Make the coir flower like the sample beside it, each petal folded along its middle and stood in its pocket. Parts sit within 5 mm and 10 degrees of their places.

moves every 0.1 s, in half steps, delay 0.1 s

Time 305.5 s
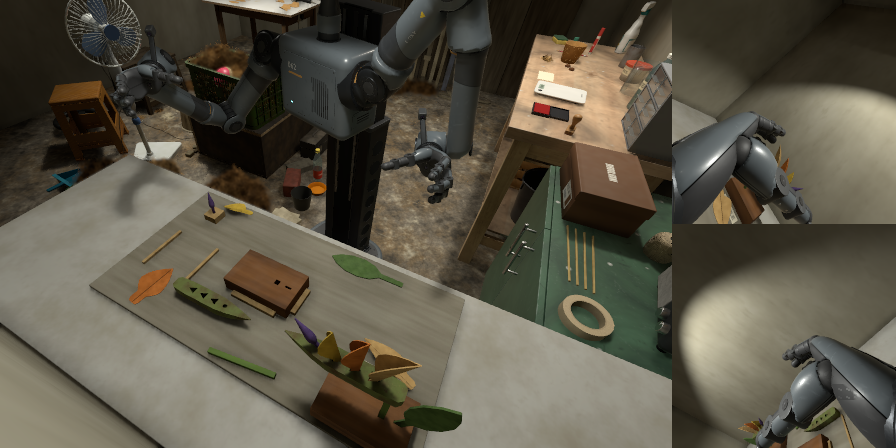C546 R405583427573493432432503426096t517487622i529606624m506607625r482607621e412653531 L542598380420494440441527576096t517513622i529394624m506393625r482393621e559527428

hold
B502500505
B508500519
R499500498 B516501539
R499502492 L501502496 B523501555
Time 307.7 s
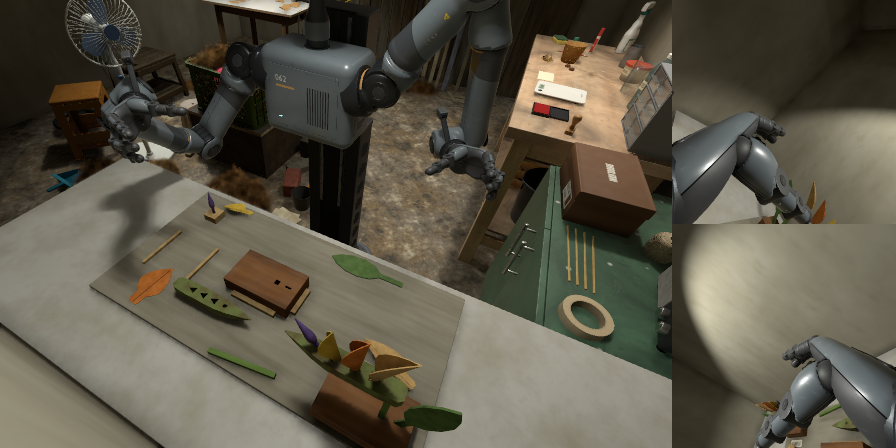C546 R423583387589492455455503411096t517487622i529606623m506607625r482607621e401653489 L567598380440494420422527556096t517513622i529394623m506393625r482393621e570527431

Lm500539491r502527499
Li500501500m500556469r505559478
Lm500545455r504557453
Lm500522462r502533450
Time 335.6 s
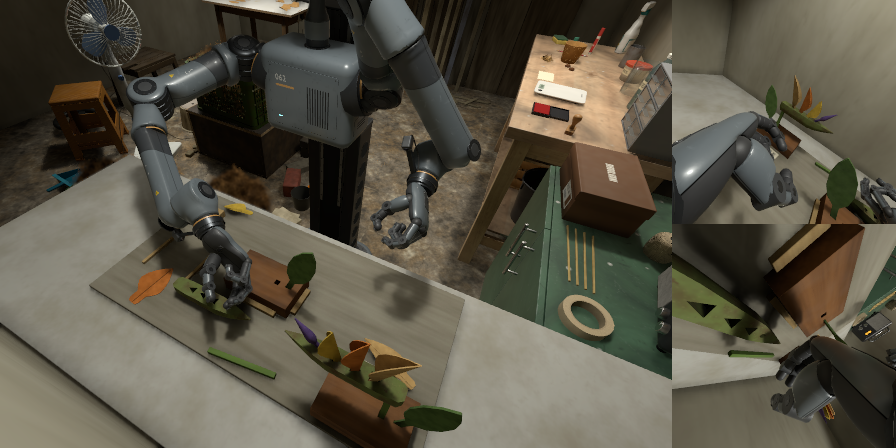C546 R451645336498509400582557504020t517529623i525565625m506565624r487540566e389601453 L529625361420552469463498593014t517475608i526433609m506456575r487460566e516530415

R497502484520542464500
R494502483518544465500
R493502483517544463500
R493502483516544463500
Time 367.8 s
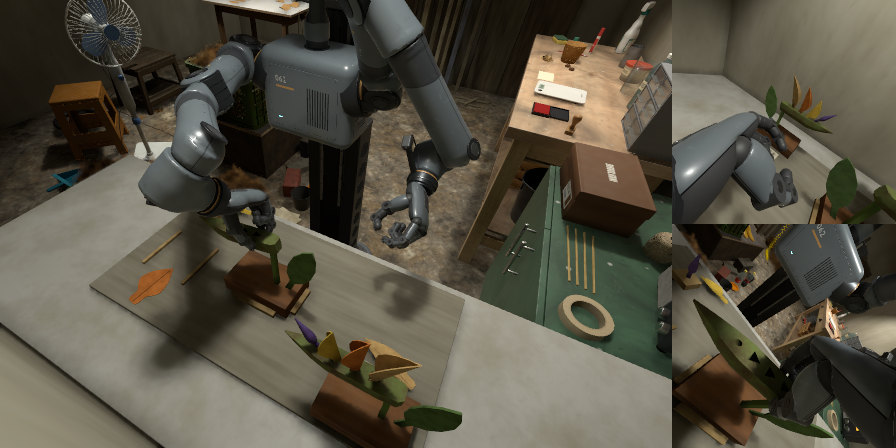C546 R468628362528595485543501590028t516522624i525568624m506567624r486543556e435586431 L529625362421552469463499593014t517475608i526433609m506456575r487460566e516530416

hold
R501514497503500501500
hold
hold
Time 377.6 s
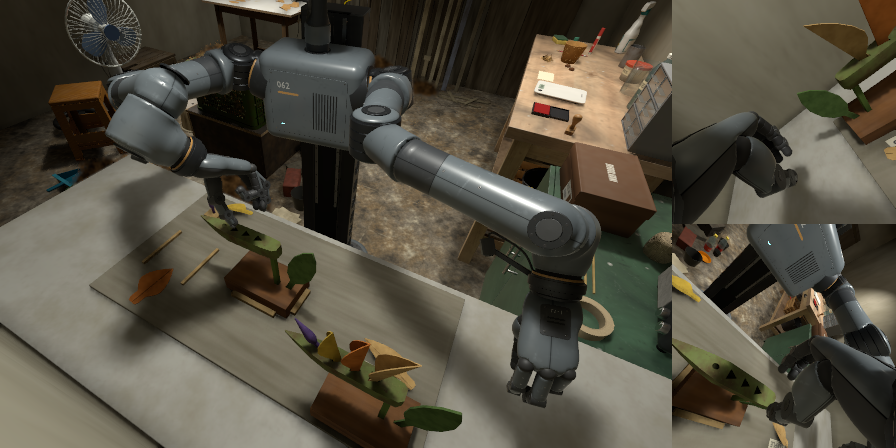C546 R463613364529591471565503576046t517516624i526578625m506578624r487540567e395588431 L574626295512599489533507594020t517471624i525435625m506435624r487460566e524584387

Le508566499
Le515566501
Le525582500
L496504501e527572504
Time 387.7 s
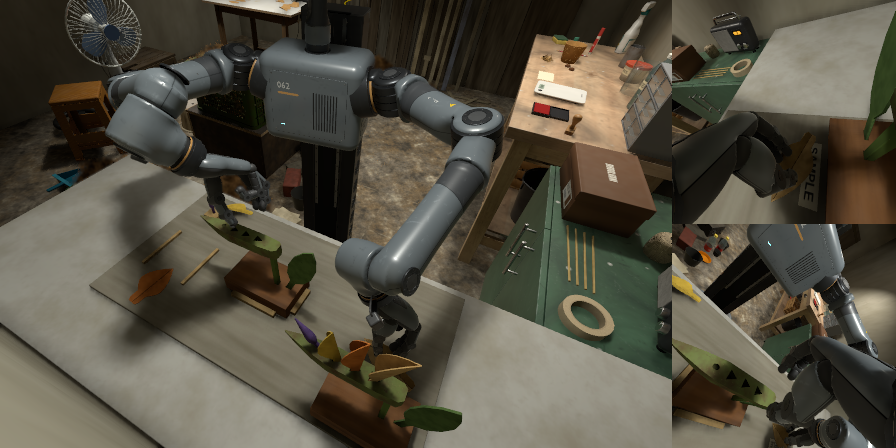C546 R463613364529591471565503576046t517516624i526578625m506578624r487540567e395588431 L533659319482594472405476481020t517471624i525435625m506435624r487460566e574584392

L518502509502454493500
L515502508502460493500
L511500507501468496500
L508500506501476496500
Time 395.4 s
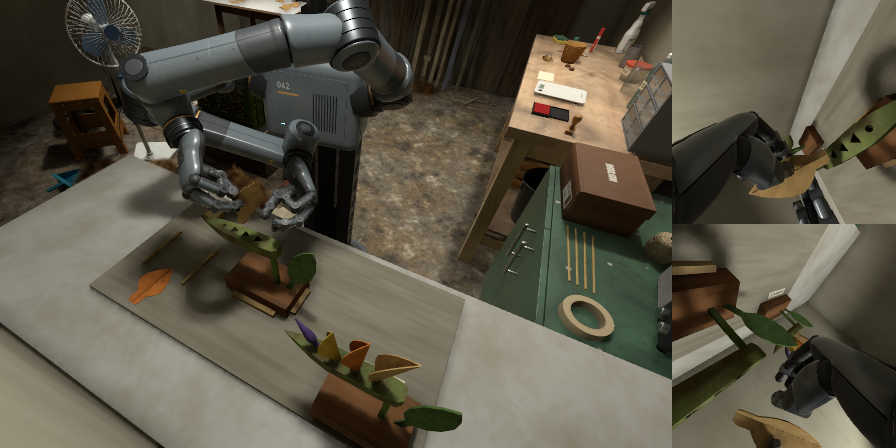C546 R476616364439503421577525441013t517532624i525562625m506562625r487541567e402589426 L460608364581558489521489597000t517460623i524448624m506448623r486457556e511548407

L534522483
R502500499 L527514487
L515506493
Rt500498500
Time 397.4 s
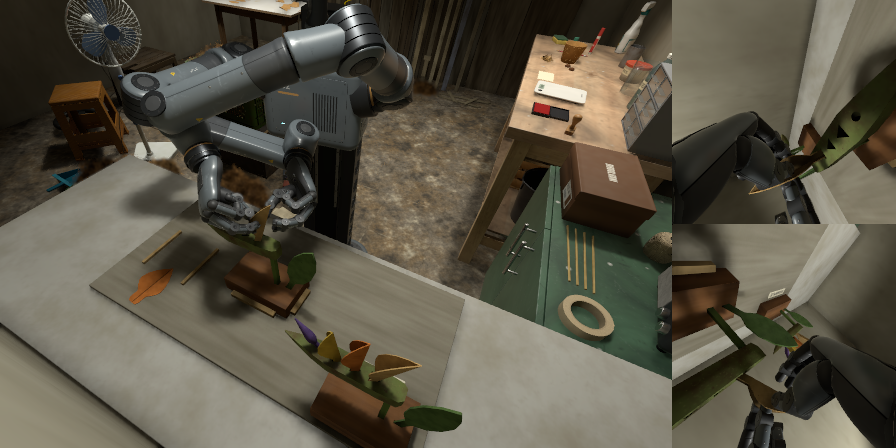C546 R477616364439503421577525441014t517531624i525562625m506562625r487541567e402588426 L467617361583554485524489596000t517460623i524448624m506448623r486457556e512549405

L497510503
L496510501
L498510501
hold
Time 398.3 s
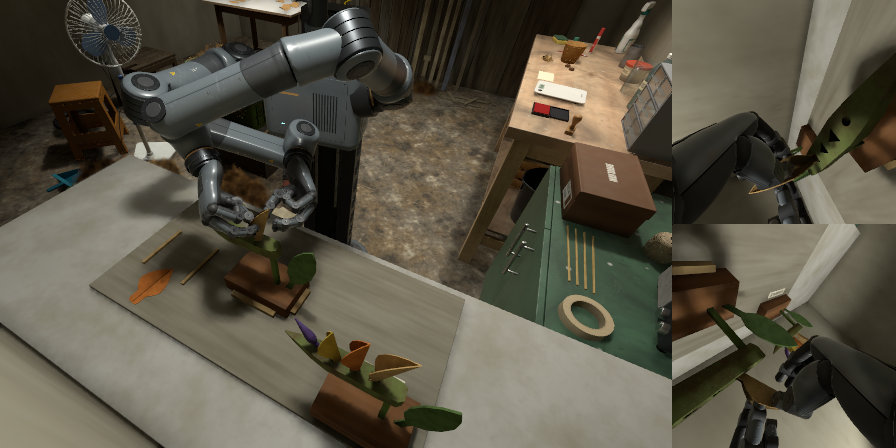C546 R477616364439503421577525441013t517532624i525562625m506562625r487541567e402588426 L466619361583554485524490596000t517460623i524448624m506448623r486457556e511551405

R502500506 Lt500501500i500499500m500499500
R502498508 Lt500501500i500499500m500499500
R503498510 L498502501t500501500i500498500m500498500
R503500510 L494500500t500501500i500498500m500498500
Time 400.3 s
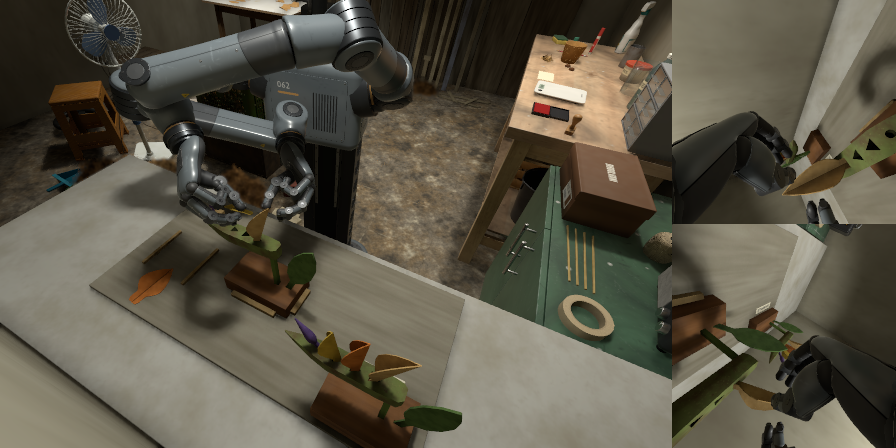C546 R477614369450526417587514452019t516529624i525565625m506565625r487541567e393589432 L461604358579560485525491596013t516468623i525438625m506439624r487460567e513546407

R488482514497460459500 L524396476500500521500
R488482514487454466500 L524396476501500523500
R486480515476450478500 L524402477501498523500
R485480518470448491500 L522410478503498522500
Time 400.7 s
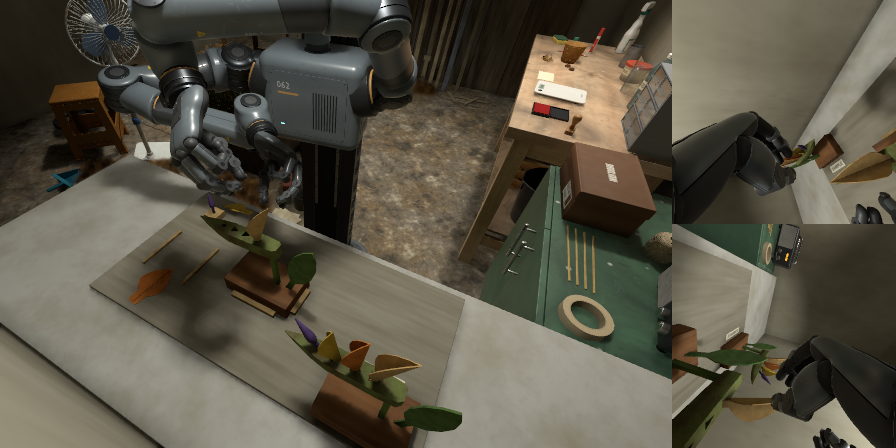C546 R476610373486535407597486480019t516529624i525565625m506565625r487541567e376595452 L465582353568572486526494596013t516468623i525438625m506439624r487460567e524539408

R484478516468448506500 L519422481502500518500
R483476514469450516500 L516434484501500516500
R483474512472452524500 L513450487500500513500
R480474511472456530500 L510462491499500511500
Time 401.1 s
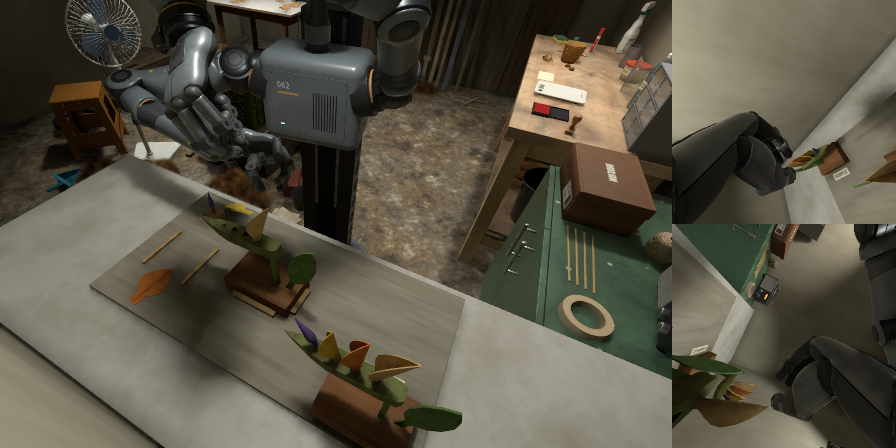C546 R474604377523515404597488521019t516529624i525565625m506565625r487541567e369604469 L469564349557581487526497596013t516468623i525438625m506439624r487460567e531536410

R478476511476458535500 L504480494
R475478508479458538500 L502494499
R472482505482460542500
R469490502485462545500
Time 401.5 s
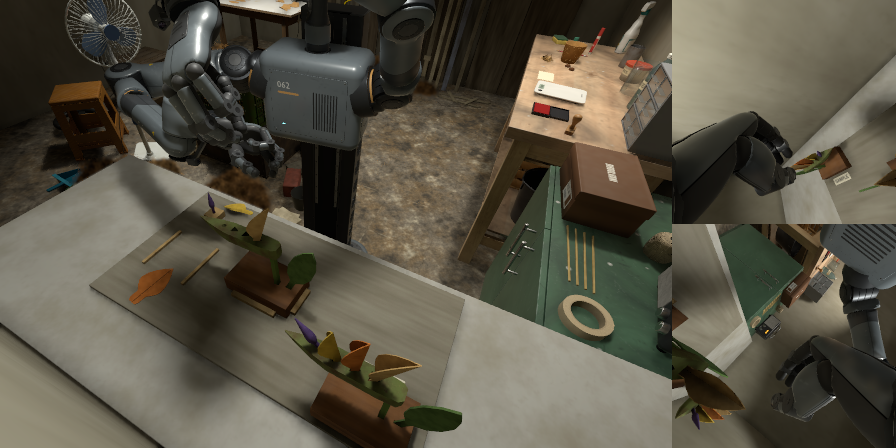C546 R470599380551508414584518551019t516529624i525565625m506565625r487541567e368599472 L470559347553584487527498596013t516468623i525438625m506439624r487460567e532535410

R466498500488462546500
R461504498490464547500
R456512493490464547500
R453520490492464547500 L500500500
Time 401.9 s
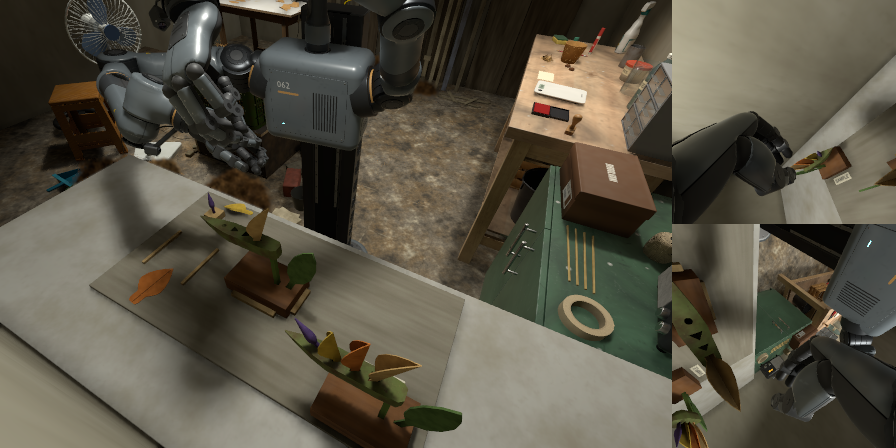C546 R463599381568521430555548568019t516529624i525565625m506565625r487541567e369590467 L470559347553584487527498596013t516468623i525438625m506439624r487460567e532535410

R450528487494464548500
R446534484495464550500
R442542483497464549500
R435548481497464549500
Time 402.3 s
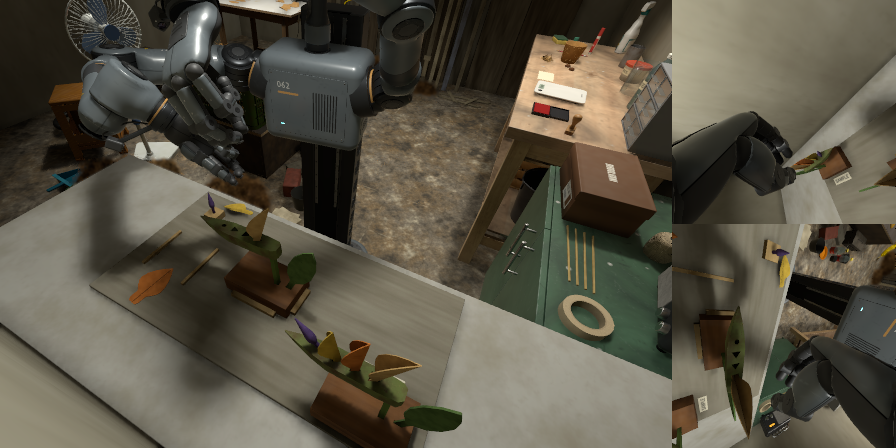C546 R452605379574543448515564575019t516529624i525565625m506565625r487541567e373584459 L470559347553584487527498596013t516468623i525438625m506439624r487460567e532535410

R430556478497464549500
R427562475500466551500
R424566474499468549500
R422568475500468546500
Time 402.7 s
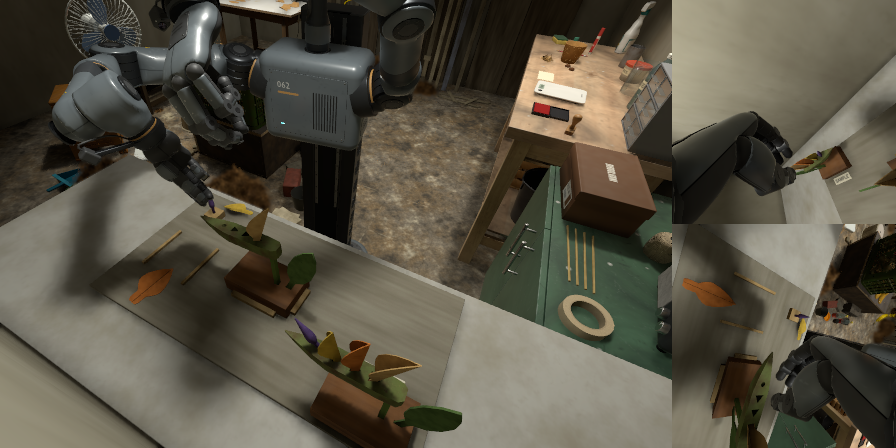C546 R436617376565568467471563572019t516529624i525565625m506565625r487541567e377581451 L470559347553584487527498596013t516468623i525438625m506439624r487460567e532535410

R423568477501470544500
R423568477501472542500
R423568477500474538500
R423570477500476538500
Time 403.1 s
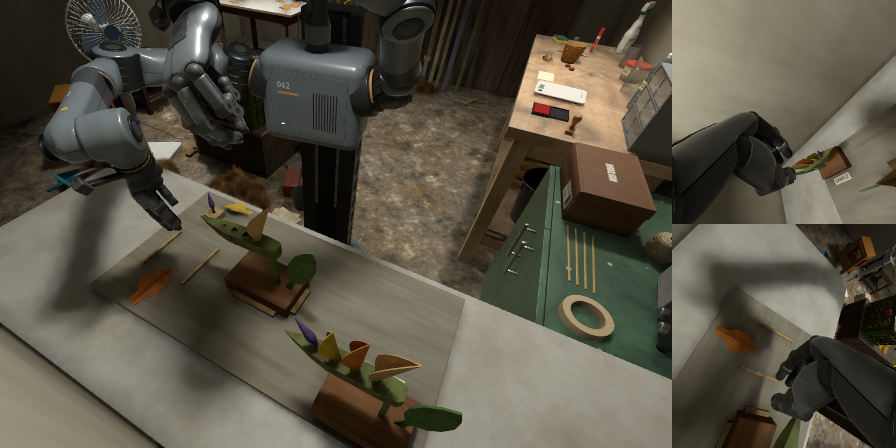C546 R418632372546587480438547563019t516529624i525565625m506565625r487541567e381580446 L470559347553584487527498596013t516468623i525438625m506439624r487460567e532535410

R426568478501478535500
R433564480502482531500
R441556481500484525500
R453548484500486521500
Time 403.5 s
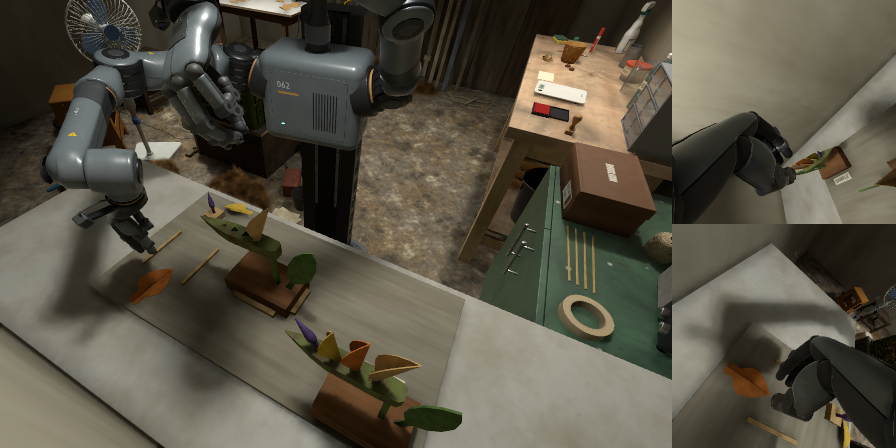C546 R401646367526596488419528552019t516529624i525565625m506565625r487541567e383582443 L470559347553584487527498596013t516468623i525438625m506439624r487460567e532535410

R473542488500492515500
R491536492
R499522496499498503500
R500508500
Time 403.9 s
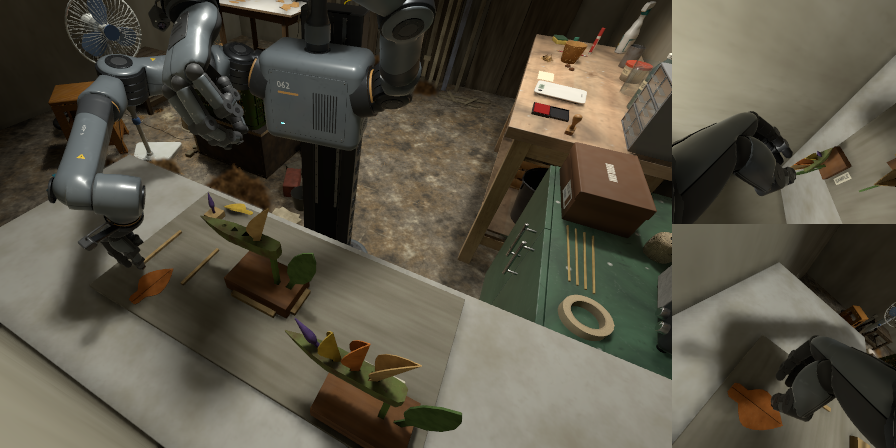C546 R394655365517598490414519547019t516529624i525565625m506565625r487541567e384585441 L470559347553584487527498596013t516468623i525438625m506439624r487460567e532535410

hold
hold
R504514499
R507530496500498500500
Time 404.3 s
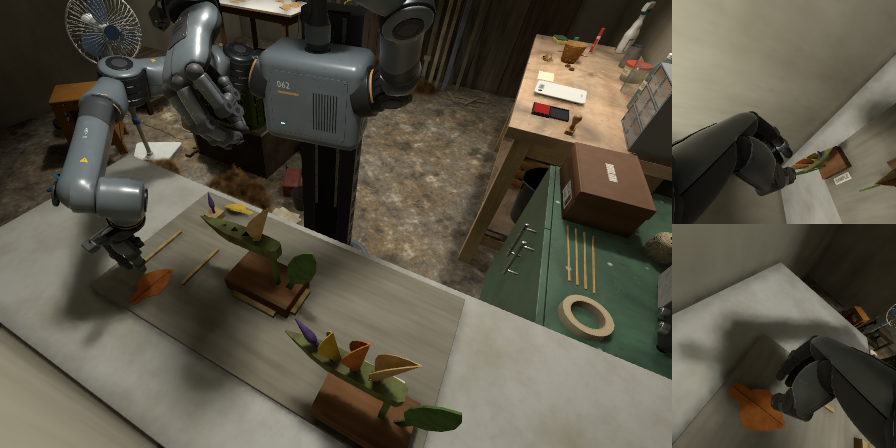C546 R394656365516598490413519546019t516529624i525565625m506565625r487541567e384585441 L470559347553584487527498596013t516468623i525438625m506439624r487460567e532535410

R509536495
R507534496
R506528498
R506520498
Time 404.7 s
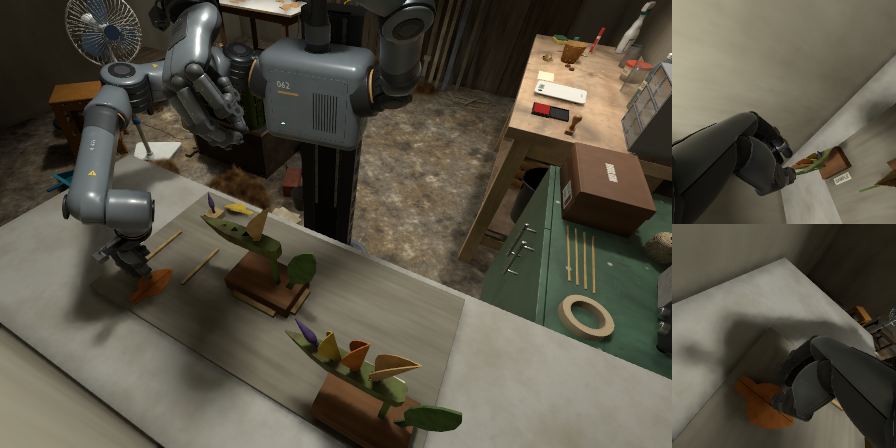C546 R396664364516598490413519545019t516529624i525565625m506565625r487541567e386589439 L470559347553584487527498596013t516468623i525438625m506439624r487460567e532535410

R509510495
R511504494
R507500496
hold
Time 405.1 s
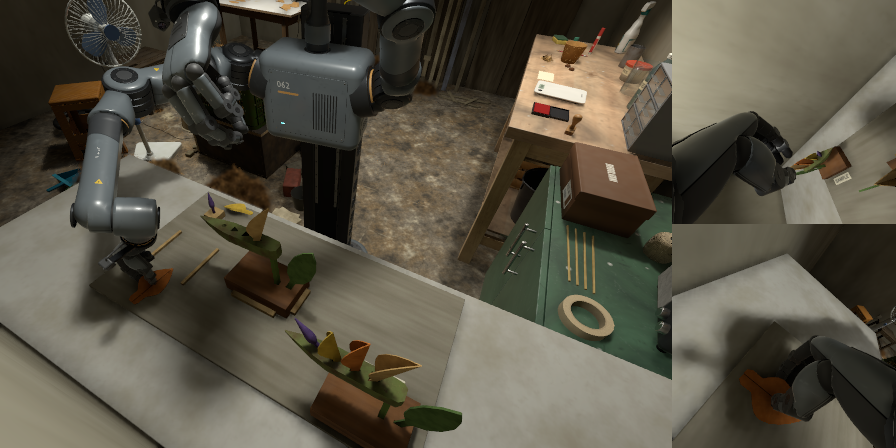C546 R397667363516598490413519545019t516529624i525565625m506565625r487541567e387590437 L470559347553584487527498596013t516468623i525438625m506439624r487460567e532535410

R500498500
hold
Rt500504500i500496500m500497500
Rt500506500i499493500m500495500
Rm500495500
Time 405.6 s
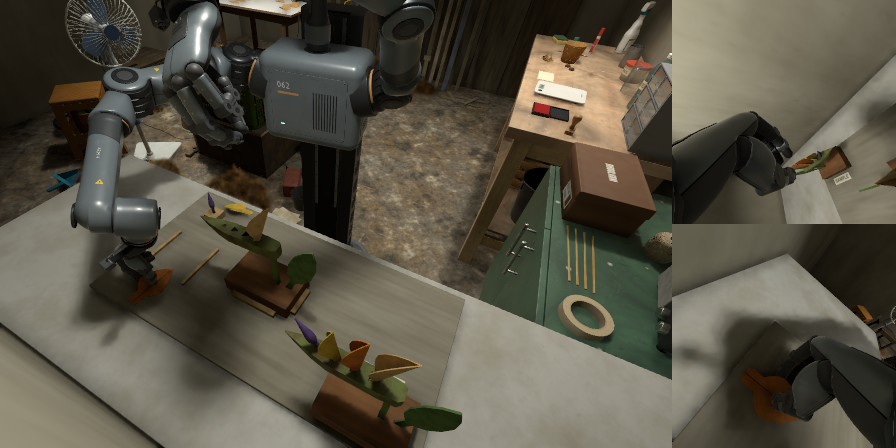C546 R397666363516598490413519545018t517530624i525564625m506564625r487541567e387590437 L470559347553584487527498596013t516468623i525438625m506439624r487460567e532535410

Rt500505500i499493500m500494500
Rt500505500i499493500m500494500
Rt500505500i499494499m500494500
Rt501500500m500494500
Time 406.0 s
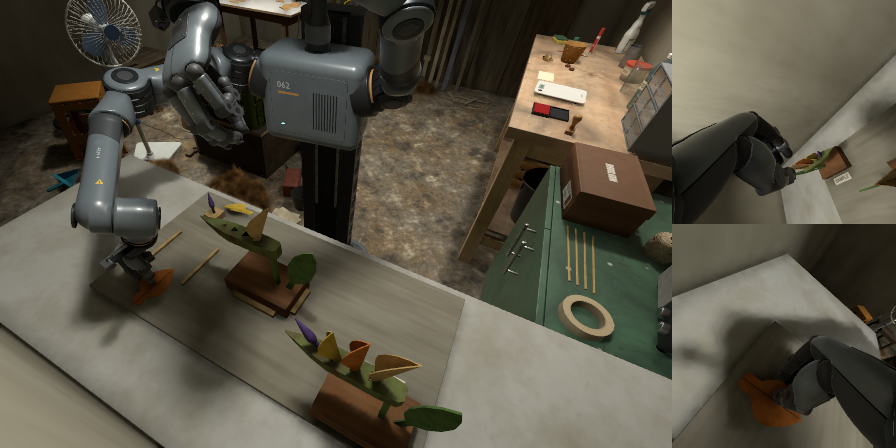C546 R398666363516598490413519545003t516536624i524555626m506557625r487541567e387590437 L470559347553584487527498596013t516468623i525438625m506439624r487460567e532535410

R500496500t501506498i500495498m500498499
R500492500t502515495i499492498m500496497r500500497
R500484500t502522491i499489496m500493495
R500476500t503521491i499488495m500492495r500500497
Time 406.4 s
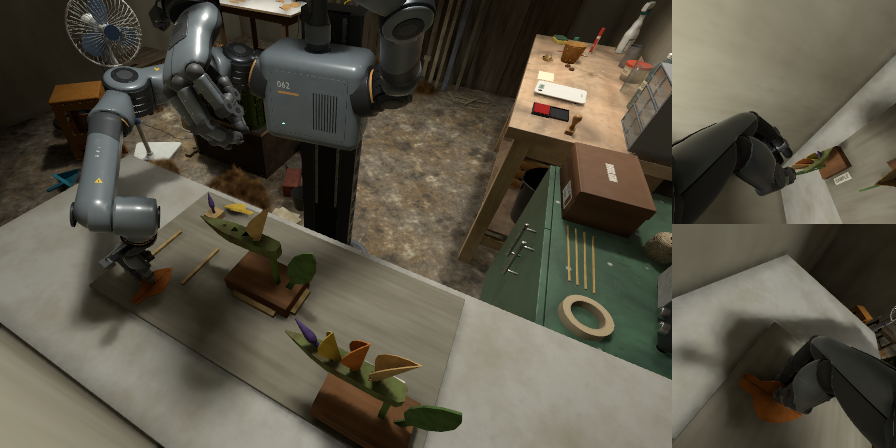C546 R398666363516598490413519545000t517538623i524552625m506553624r487541566e387590437 L470559347553584487527498596013t516468623i525438625m506439624r487460567e532535410

R500478500t503521491i499487495m500491495r500500497
R501484502r500500497
Rr500500497
R500498500m500492496r500500497
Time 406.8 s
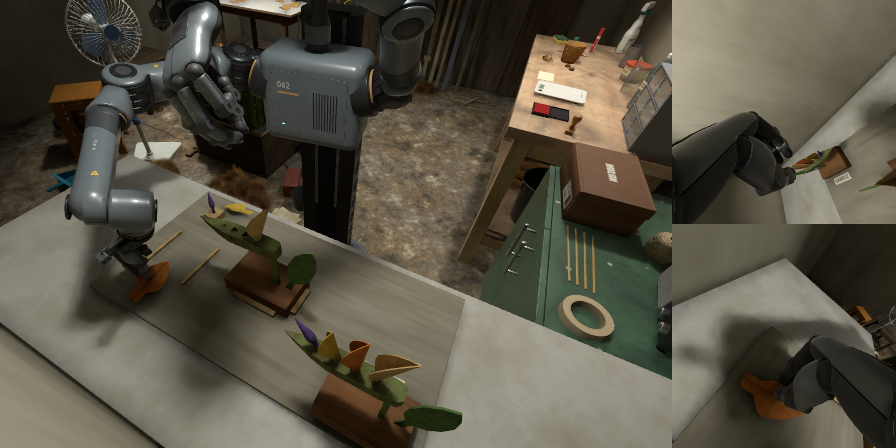C546 R398661363516598490413519545000t516539623i524551625m506553623r487541562e387588438 L470559347553584487527498596013t516468623i525438625m506439624r487460567e532535410

hold
Rr500501497
hold
hold
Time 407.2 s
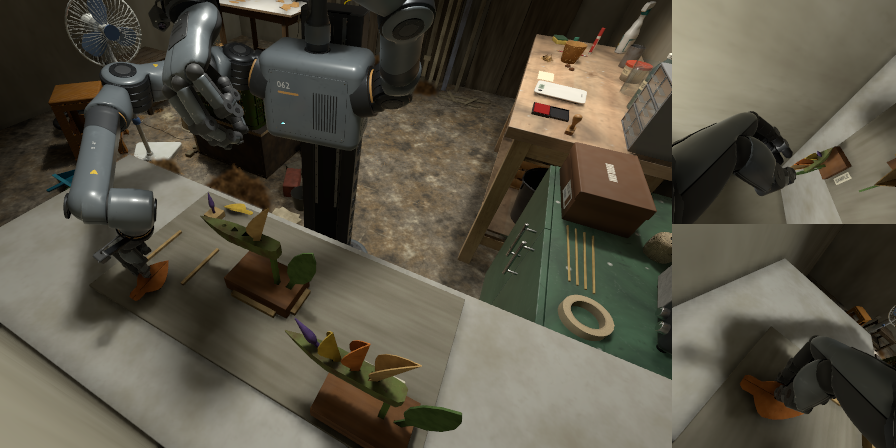C546 R397661363516598490413519545000t516539623i524551625m506553624r487541558e387588438 L470559347553584487527498596013t516468623i525438625m506439624r487460567e532535410

R508480504499502490500r500501499 L497516503507502508500m500499500
R516460505497508478500 L493536504516504518500
R526444508495516466500 L490556507526506527500
R535436512495520458500e475484533 L488570508531506536500
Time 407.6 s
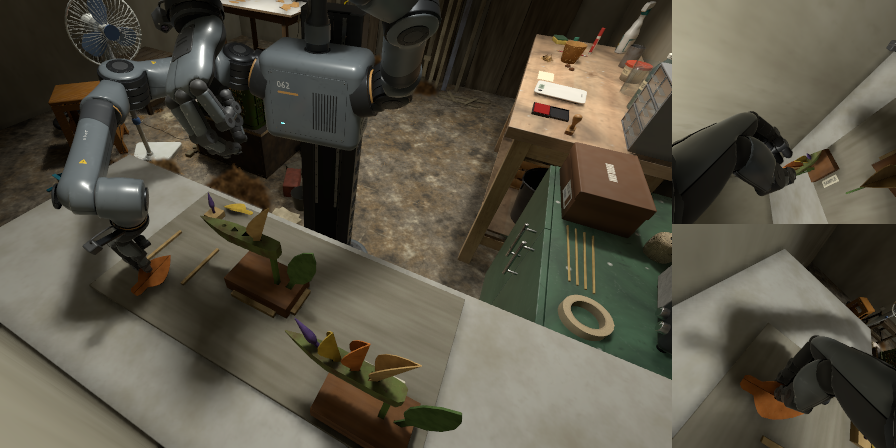C546 R400655364527596487418529548000t516539623i524551625m506553624r486542557e385587440 L469565348545589493529493595013t516468623i525438625m506438624r487460567e535536408

R538430513497524453500e476488535 L484580509534508541500
R540430512498526448500 L482584510538508545500e559550462
R540436514500530448500 L482588510538508545500
R540440514502532449500 L482590510538508545500
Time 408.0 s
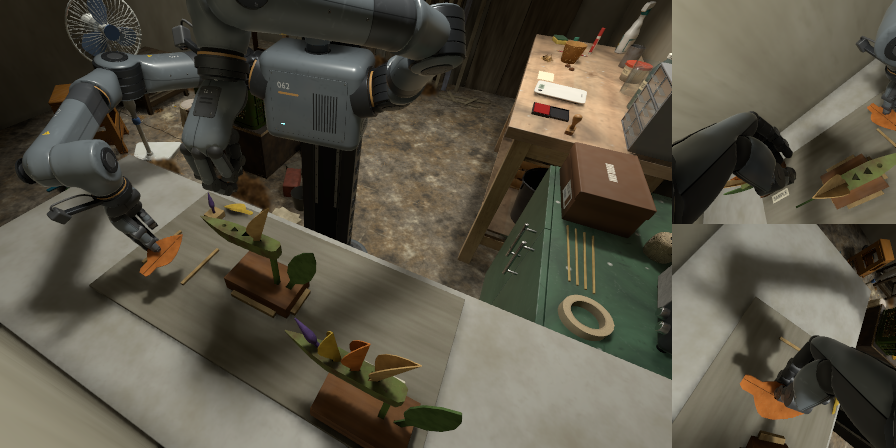C546 R410640366555580477444556560000t516539623i524551625m506553624r486542556e380585447 L464583351516597516539478589013t516468623i525438625m506438624r487460567e546546400

R542444514505532450500 L483590512538508545500
R544448513509530451500 L484590509538508545500
R545454515511532450500 L484588509537508543500
R543458516514532451500 L484582509534508540500
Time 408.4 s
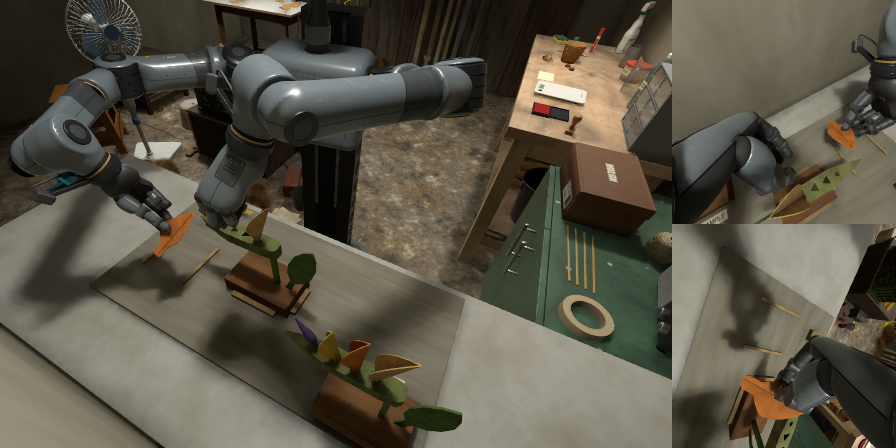C546 R420627369574557464483567572000t516539623i524551625m506553624r486542556e376588453 L459602355487589543553470579013t516468623i525438625m506438624r487460567e558561392

R543462516516532453500 L485572513528506533500e527572485
R545466515516532453500 L486558515521504525500e518552492
R547470516519532454500 L490542522511502515500
R545472517523530453500 L493526525
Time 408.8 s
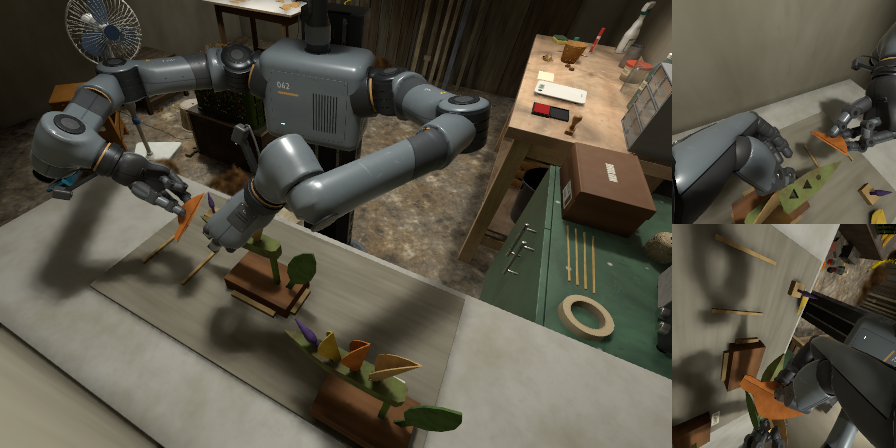C546 R430619371579535450524557579000t516539623i524551625m506553624r486542556e372593459 L456615358471575560563468571013t516468623i525438625m506438624r487460567e564577389

R547476516525528454500 L495510516
R547482514526528456500 L498504507
R549486514528526455500
R549492514528522455500m500493497
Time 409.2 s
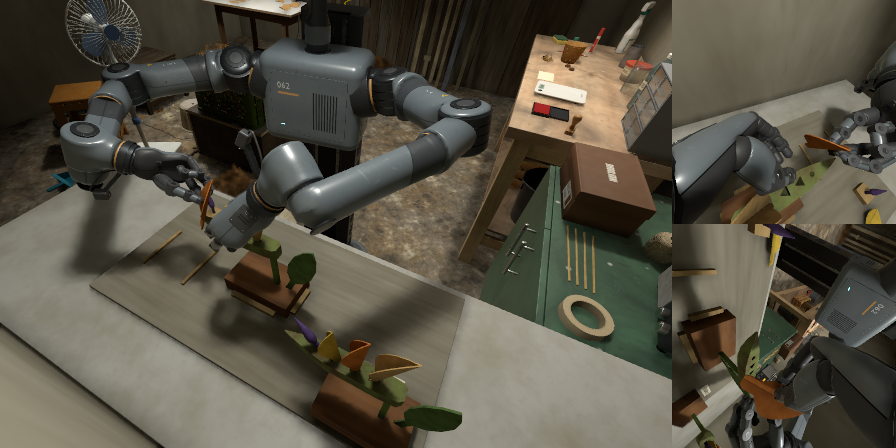C546 R441613374576520438556528578000t516539623i524551625m506553624r486542556e370598467 L455618361470574560564469570013t516468623i525438625m506438624r487460567e565579389

R545504511526518462500
R543514503521514472500
R546516492510508484500
R546512481
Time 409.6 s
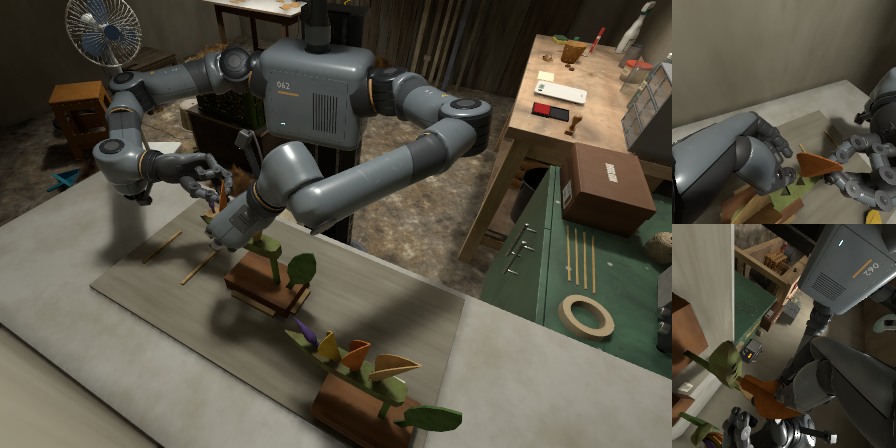C546 R450614375572513431569499572000t516539623i524551625m506553624r486542556e369606471 L455618361470574560564469570013t516468623i525438625m506438624r487460567e565579389

R538508481
R527506487500500500500
R515502493 Lt501501500
R504500499
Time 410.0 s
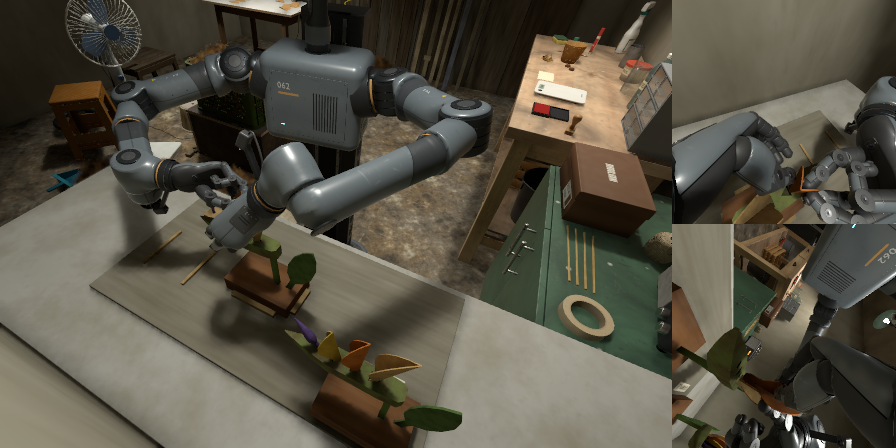C546 R458616371572512431569498572000t516540623i524551625m506553624r486542556e371610466 L455618361470574560564469570013t516468623i525438625m506438624r487460567e565579389

hold
hold
hold
R500504500496504495500e498502507 L499500498
R500510500493508490500
